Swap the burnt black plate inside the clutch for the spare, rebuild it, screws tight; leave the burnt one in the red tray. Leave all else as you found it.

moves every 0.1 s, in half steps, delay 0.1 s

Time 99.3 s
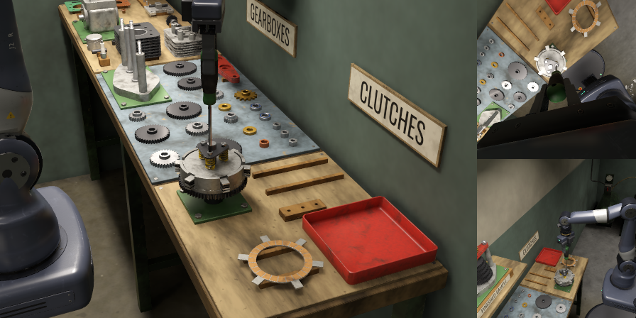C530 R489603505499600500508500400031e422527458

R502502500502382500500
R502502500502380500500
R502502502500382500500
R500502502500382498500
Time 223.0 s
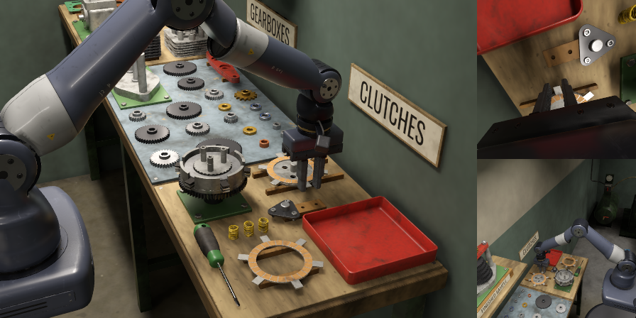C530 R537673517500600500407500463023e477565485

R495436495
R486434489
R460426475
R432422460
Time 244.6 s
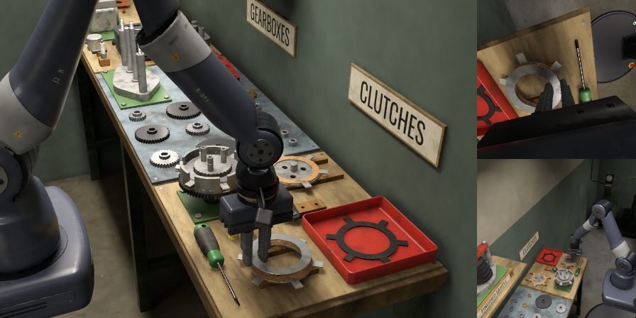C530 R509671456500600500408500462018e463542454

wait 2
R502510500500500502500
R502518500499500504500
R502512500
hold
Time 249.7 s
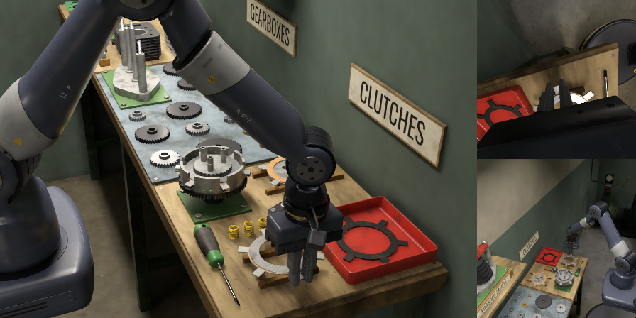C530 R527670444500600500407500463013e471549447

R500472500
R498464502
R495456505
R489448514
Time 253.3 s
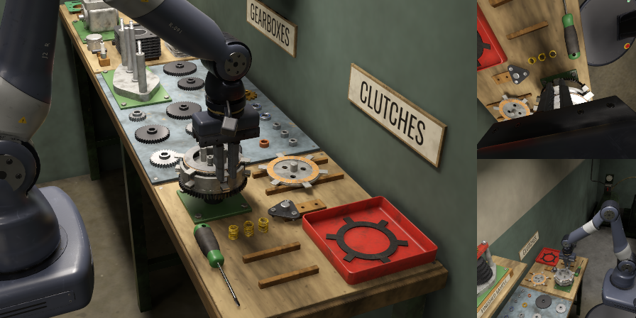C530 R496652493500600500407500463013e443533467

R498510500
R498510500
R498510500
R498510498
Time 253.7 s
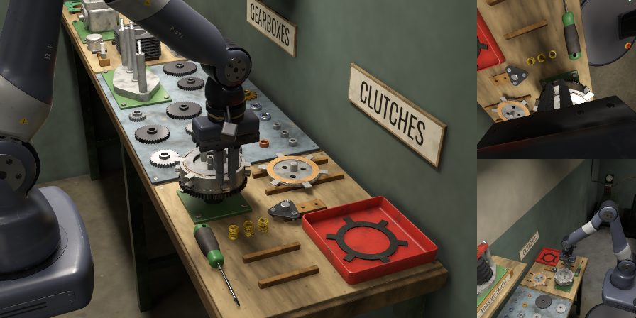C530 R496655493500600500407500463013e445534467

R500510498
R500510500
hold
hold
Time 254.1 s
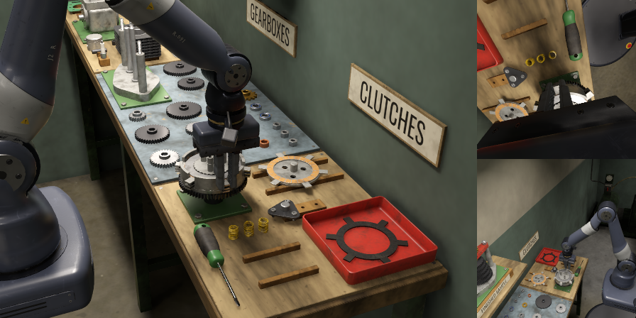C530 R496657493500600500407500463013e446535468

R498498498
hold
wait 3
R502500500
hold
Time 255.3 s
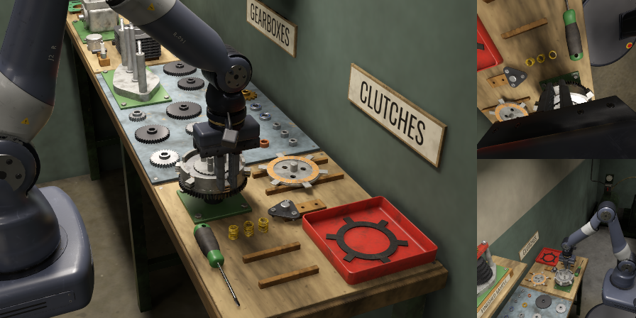C530 R496657494500600500407500463014e447535468

hold
hold
hold
R500472500
R504450501
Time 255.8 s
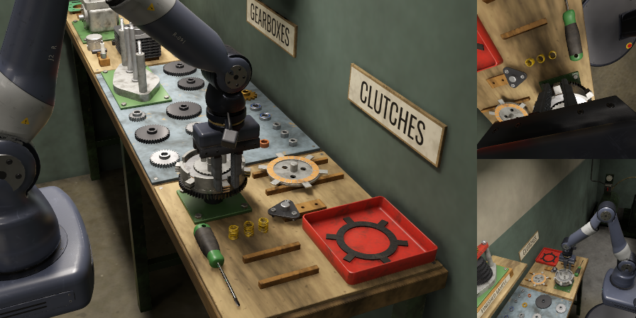C530 R496657493500600500407500463023e447535468

R519454509
R541470521
R561486535
R576496544
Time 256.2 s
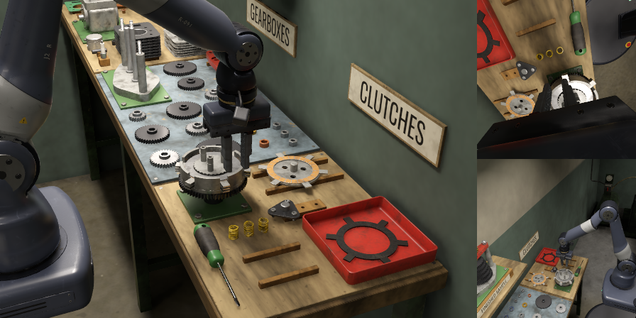C530 R502648497500600500407500463023e444534467

R593506551
R604516557
R606534559500500500500
R596550555
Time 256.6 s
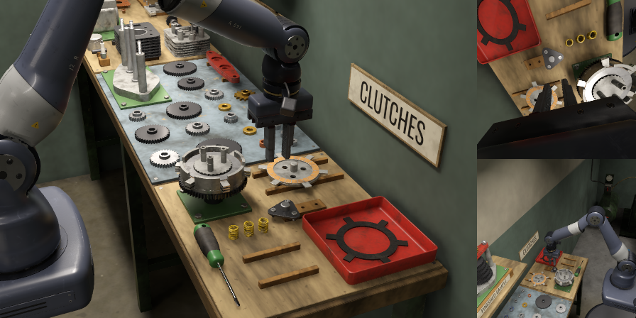C530 R523650509500600500407500462023e459544475

R572566539
R547576524
R522562512
R506542503
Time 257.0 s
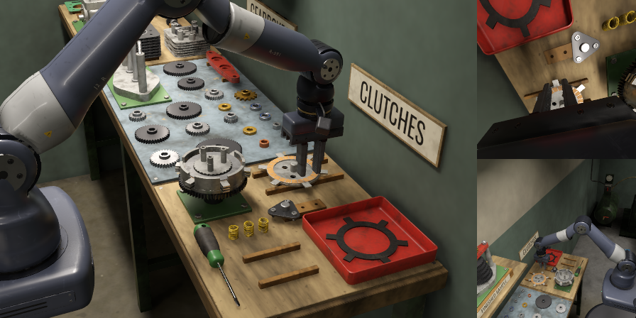C530 R537663516499600500407499463023e474560483

R500520498
R498506498
hold
hold
hold
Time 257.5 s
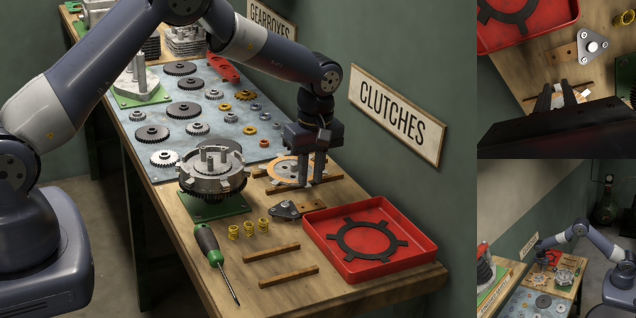C530 R538669517500600500407500462023e476563485

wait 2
R500514500
R500526502
R498518502
R498504500
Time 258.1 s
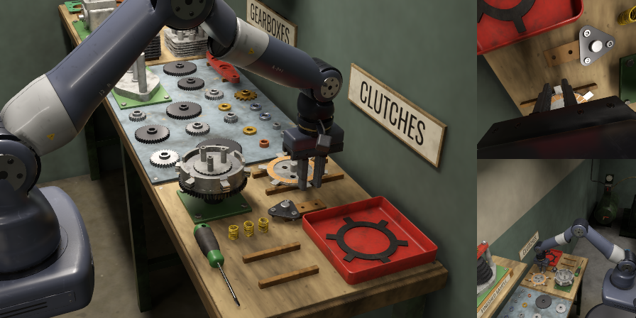C530 R538673518500600500407500462023e477565485

hold
hold
R500498498500500500477
hold
hold
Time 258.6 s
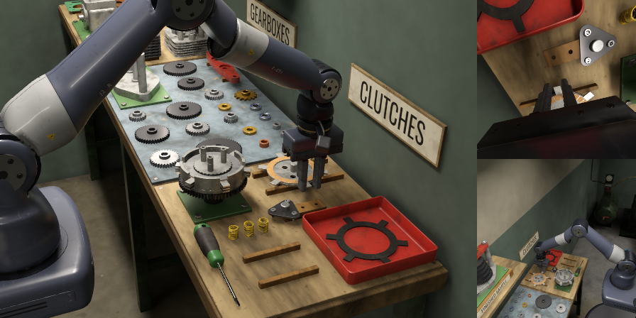C530 R538673518500600500407500462022e477566485

hold
R498498500
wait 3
R498476498
R498450498
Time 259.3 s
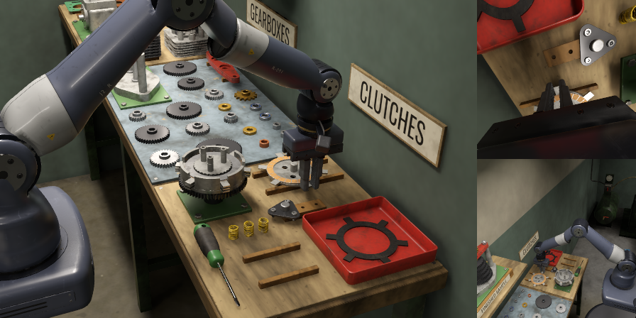C530 R538673518500600500407500462013e477566485

R496434497
R489428492
R467412480
R441404465
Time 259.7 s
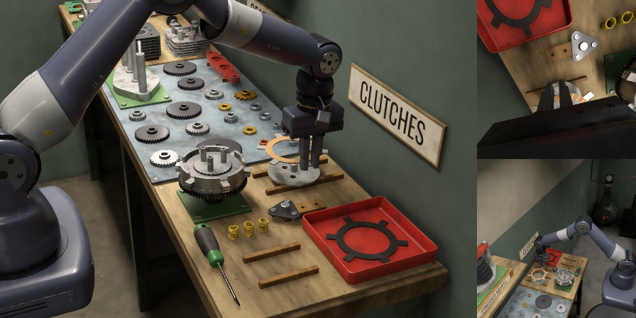C530 R536658516500600500407500462013e473559483

R417418451
R401444440
R394466435
R393482437
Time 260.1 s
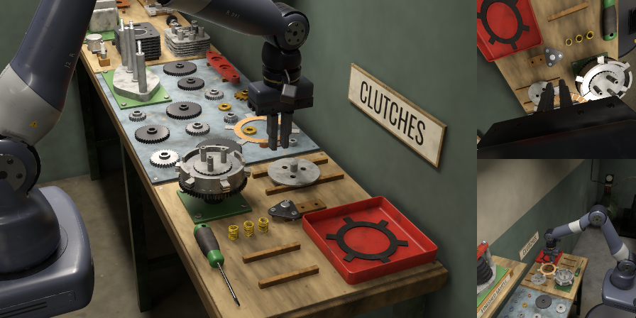C530 R520644507500600500407500462013e456542474

R404498443
R419510452
R445522468
R472532483
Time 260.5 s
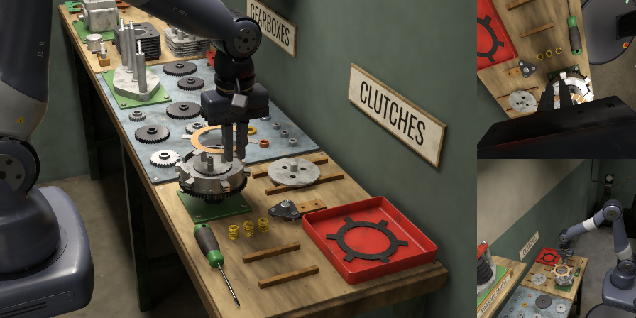C530 R498643494500600500407500462013e441532465

R491538494
R496538497
R498524500
R500508500
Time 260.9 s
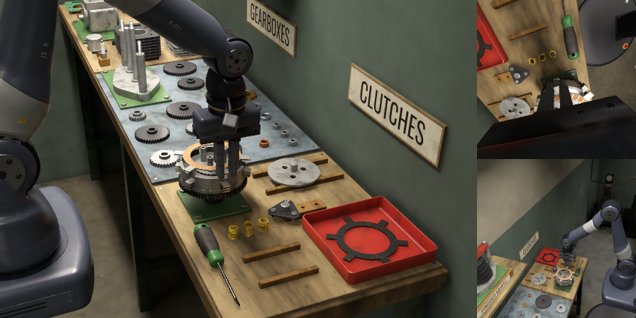C530 R496651493500600500407500463013e442533466

hold
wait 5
R501500496
R501504496
R498508498
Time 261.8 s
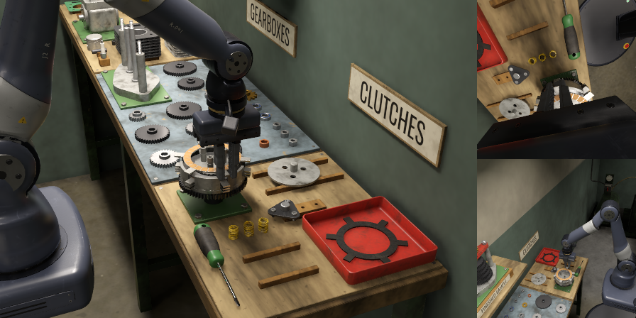C530 R496652493500600500407500463013e443533467

R498510500
R498510500
R500510498
R500510498
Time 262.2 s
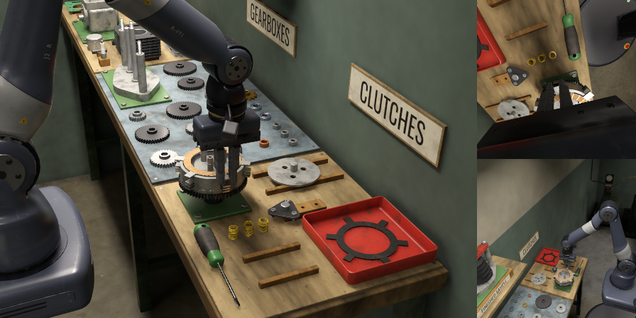C530 R496654493500600500407500463013e445534467

hold
R498502500
hold
hold
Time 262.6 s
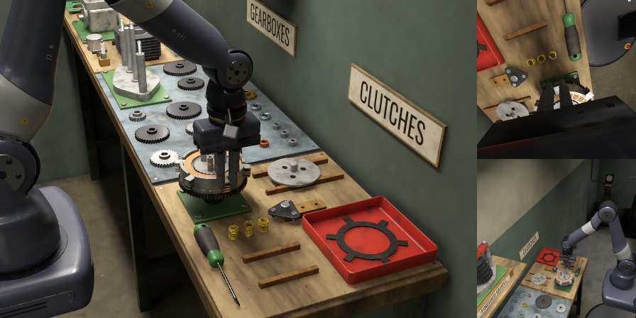C530 R496656493500600500407500463013e446535468

R500498498500500498510
hold
hold
hold
hold
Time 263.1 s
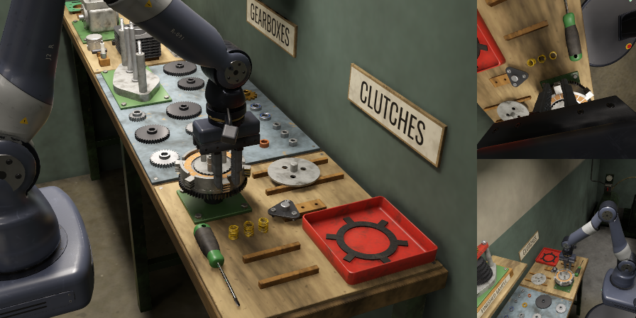C530 R496655493501600500407501463023e445535468

hold
R498482500
R498466500500498500500
R500466500500480500500
R507476505500460502503
R531484534500440502500
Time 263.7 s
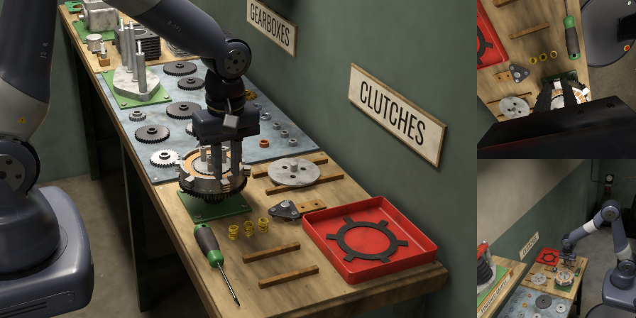C530 R496650493501600500410501457023e442533466

R556492564500426500500
R571500581500424500500
R576504588500424500500
R578510591502424500500
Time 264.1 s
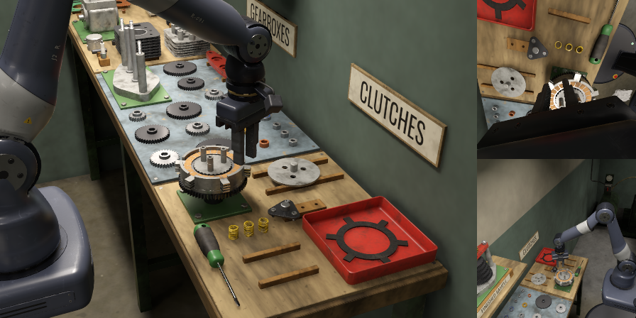C530 R507648505500600500442500418026e449537472

R576516588502424502500
R574528586500422500500
R570542579502422500500
R553556560502434500500
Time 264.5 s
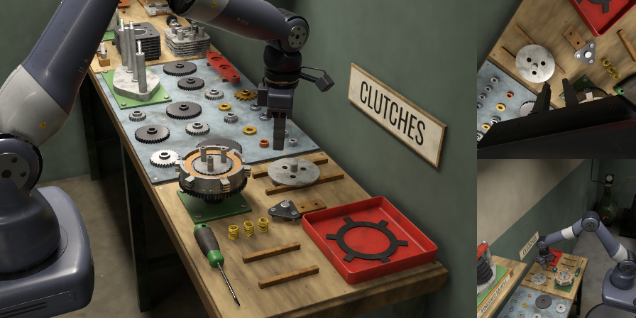C530 R523652525500600499497499400026e463551485

R534562538502450498500
R517552519502470498500
R505536505500486498500
R500516500
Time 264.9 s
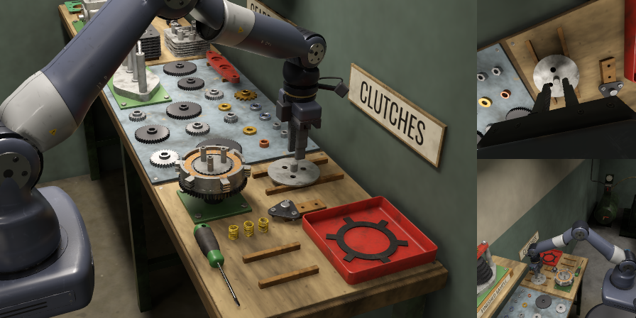C530 R532664535500600500535500406026e472565493

R500504498
R500498498502500500500
hold
R498498498500500500500
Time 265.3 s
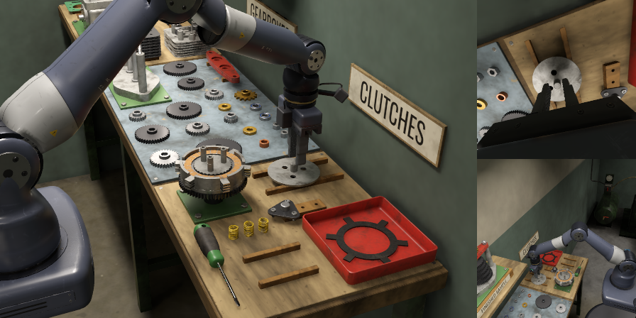C530 R532667535500600499537499407026e472566494

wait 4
R498498498
hold
hold
R500518498
R502534498
R502526498
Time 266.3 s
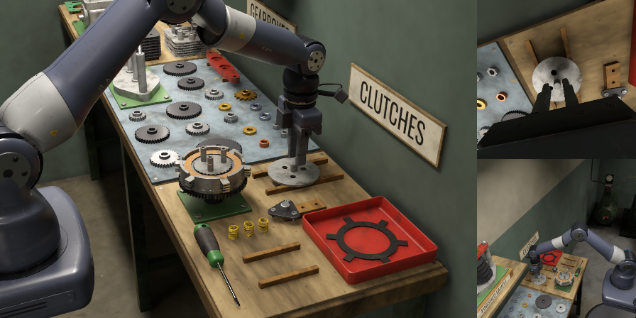C530 R532668535500600500537500407026e473566494

R500506498
hold
hold
R498498498502500500484
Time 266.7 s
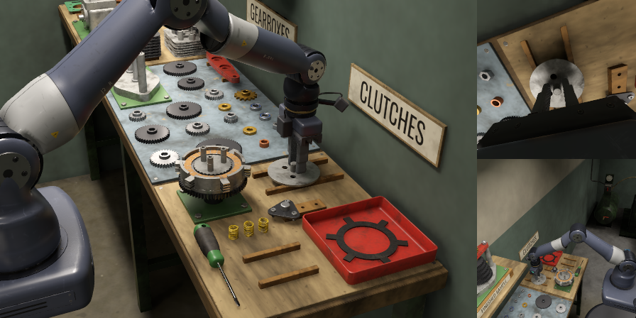C530 R532672535500600500537500407026e474568494

hold
hold
hold
hold
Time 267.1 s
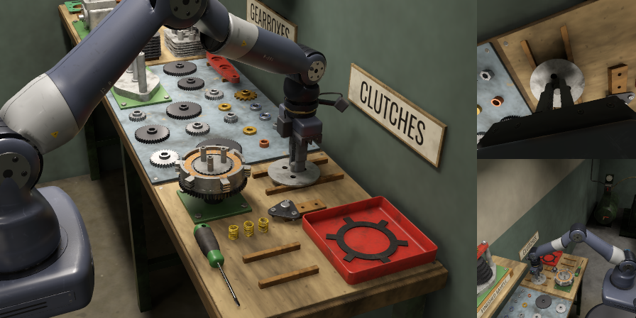C530 R532672535500600500537500407015e474568494

R498498498500500500494
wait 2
R500486500
R500470500
R498452498
R493436495
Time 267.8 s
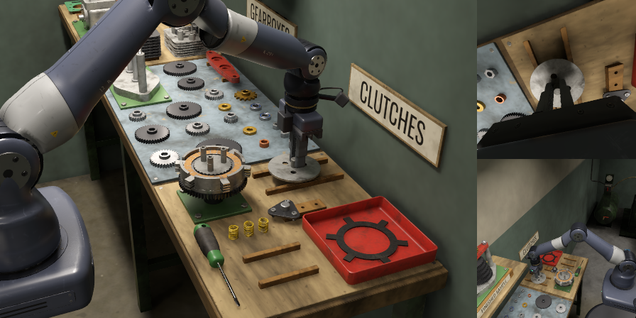C530 R532668535500600500537500407015e473567494

R480416486
R463400477
R441406465
R421424454
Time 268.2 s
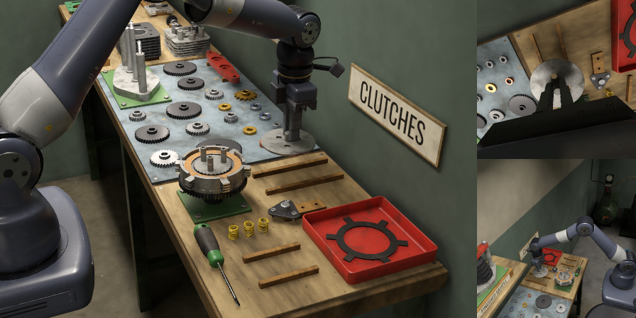C530 R527649532500600501537500407015e466556489

R408446446
R402466443
R404482445
R412492448
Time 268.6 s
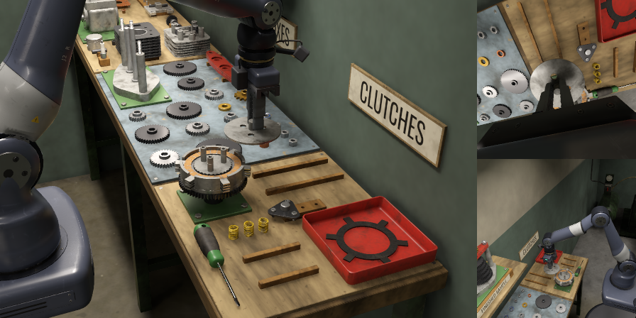C530 R507639520500600501537500407015e450540479

R425502455
R437510463
R461518477
R482520489
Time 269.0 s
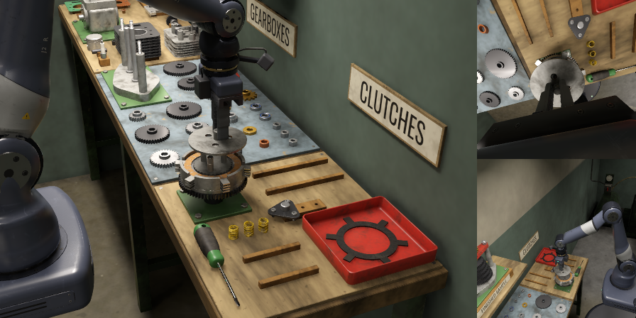C530 R492641511500600500537500407015e438533471

R495514495
R498504498
hold
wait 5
R498500502
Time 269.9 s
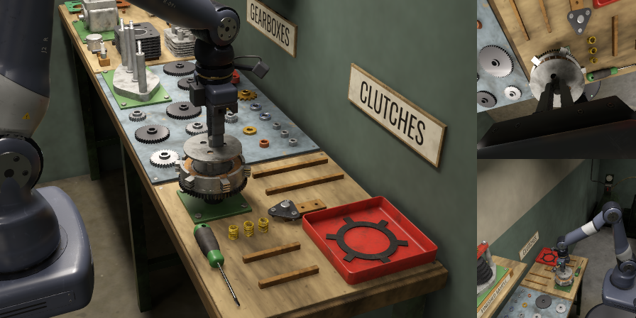C530 R490643511500600500537500407015e438533471

R498504502
R498508500
R500508500
R500508498
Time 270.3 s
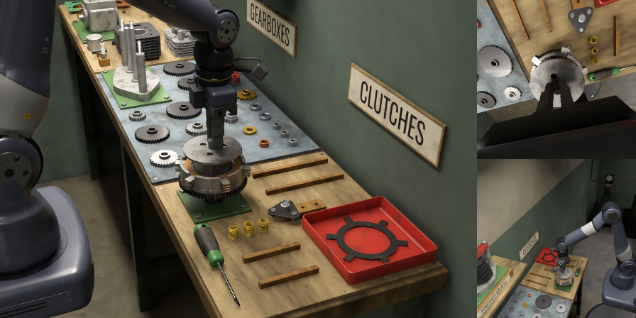C530 R490645511500600500537500407015e438533472

R498510498
R498510498
R498510500
R500510498
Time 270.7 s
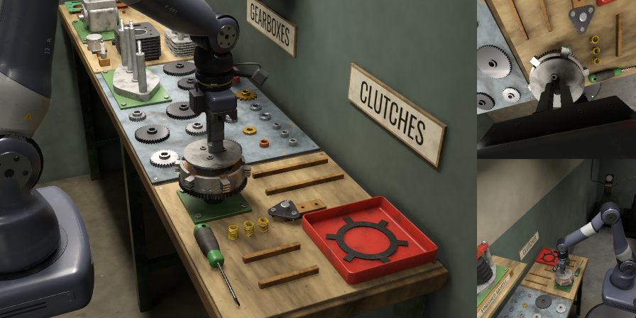C530 R490647511500600500537500407015e440533472

R500510498
R498508498
R498508498
R500510500
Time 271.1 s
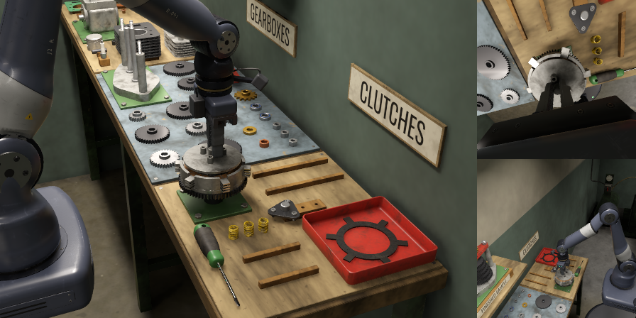C530 R490650511500600500537500407015e441534473

R500510500
R498510498
hold
R500500498
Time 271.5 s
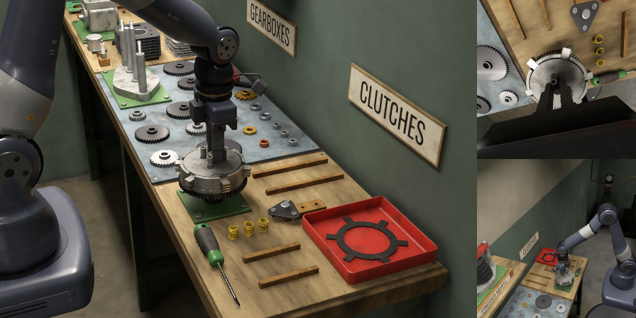C530 R490652511500600500537500407015e442535474

hold
hold
R498498500500500498510
R498498500500500498509
hold
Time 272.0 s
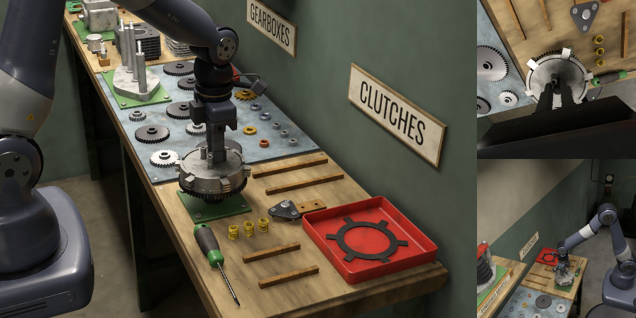C530 R490652511500600500537500407017e442535474

R500500498
hold
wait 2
R500480498
R500464498
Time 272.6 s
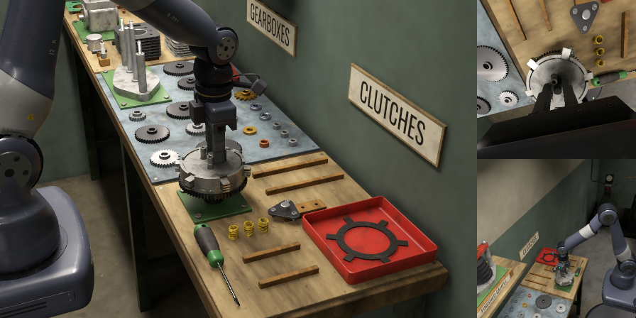C530 R490652511500600500537500407024e442535474

R498458498
R501464496
R505468483
R510474465500500502504
